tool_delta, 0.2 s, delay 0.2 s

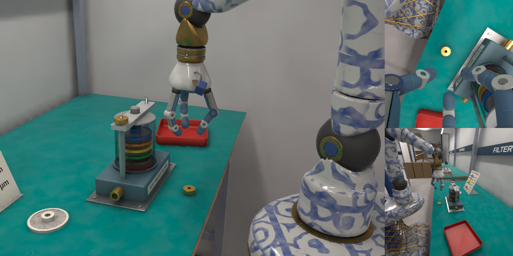R 5 305 784, 0 100 0, -96 0 28, 39, tips 0 -28 146, 24 14 146, -24 14 146. Base. Camera 475, 2 36 93, 100 -5 0

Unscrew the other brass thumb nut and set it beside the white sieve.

R524545448500500599499t500500500i500500500m499500500 B500500500
